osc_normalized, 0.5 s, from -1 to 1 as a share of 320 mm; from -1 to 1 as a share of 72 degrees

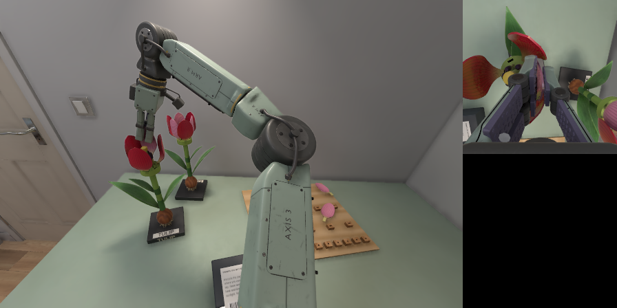R 636 381 371, -9 34 -93, 94 33 3, 6. Base. Head 14 31. Camera 243 22 591, 83 21 -52, 24 -97 0

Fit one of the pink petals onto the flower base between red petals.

[-0.001, 0.000, -0.016, 0.000, 0.000, 0.000, 0.89, 0.000, 0.000, 0.000, 0.000, 0.000]
